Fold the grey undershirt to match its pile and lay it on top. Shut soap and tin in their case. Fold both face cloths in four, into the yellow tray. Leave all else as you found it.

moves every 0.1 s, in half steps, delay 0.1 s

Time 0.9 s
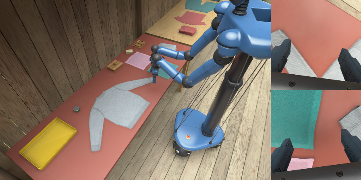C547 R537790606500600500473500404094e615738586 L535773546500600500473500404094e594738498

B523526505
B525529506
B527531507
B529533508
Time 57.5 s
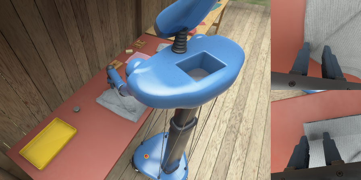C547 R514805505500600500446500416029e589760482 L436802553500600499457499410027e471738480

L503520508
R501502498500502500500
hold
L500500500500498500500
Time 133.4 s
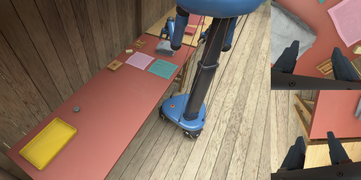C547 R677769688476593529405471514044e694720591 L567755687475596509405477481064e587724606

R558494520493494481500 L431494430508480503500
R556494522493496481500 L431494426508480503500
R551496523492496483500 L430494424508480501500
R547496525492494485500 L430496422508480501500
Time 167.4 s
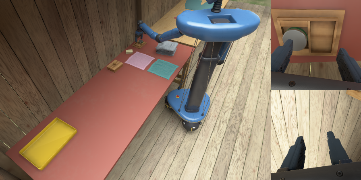C547 R749830709506599515406501533044e716788627 L502792748492599506426498433086e560753689

L454494436493532497500
L452498436493532497500
L451500434495532496504
L447502432495532496500
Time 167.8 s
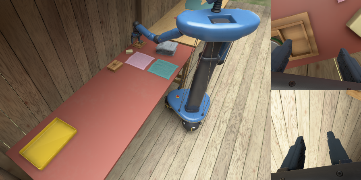C547 R749830709506599515406501533044e716788627 L491790734495600503412497453089e554752683

L445504433495532496500
L449508435495532496500
L453510442496530498500
L460514454499524498500
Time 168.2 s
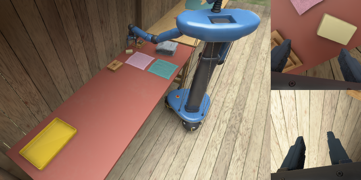C547 R749830709506599515406501533044e716788627 L480791719499600501403499477093e547748677

L469518468499518498500
L479524480500514500500
L488530491
L495522496498502501500
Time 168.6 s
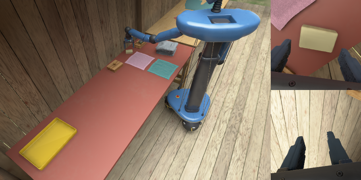C547 R749830709506599515406501533044e716788627 L473795712500600500400500492093e542745674

hold
hold
hold
L502508499
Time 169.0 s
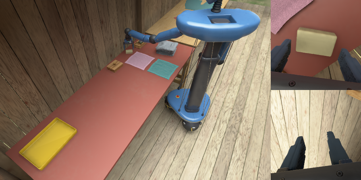C547 R749830709506599515406501533044e716788627 L472798711500600499400500493093e542745674

L501516497
L499520498502500499500
L500520500
L502518499
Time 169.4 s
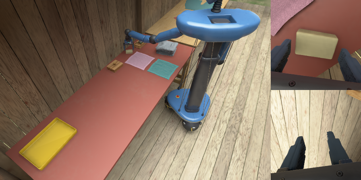C547 R749830709506599515406501533044e716788627 L472801711500600500400500493093e542745673

L502518499
L500518500
L500518500
hold
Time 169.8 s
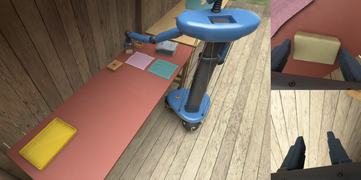C547 R749830709506599515406501533044e716788627 L472806711500600500400500493093e542746673

hold
hold
L502500499
hold
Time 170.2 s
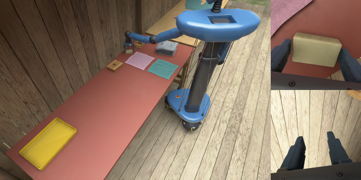C547 R749830709506599515406501533044e716788627 L472807711500600500400500493093e543746673

L500500500500500500496
hold
hold
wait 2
L500498500500500500496
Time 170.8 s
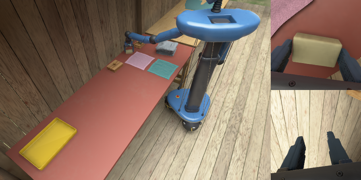C547 R749830709506599515406501533044e716788627 L472807711500600500400500493089e543746673

hold
L500500500500500500496
hold
L500500500500500500496
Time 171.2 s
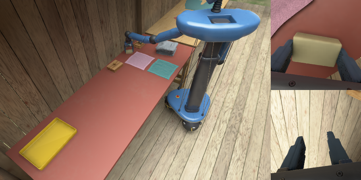C547 R749830709506599515406501533044e716788627 L472807711500600500400500493084e543746673

hold
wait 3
L500488500
L502474499
L504464502
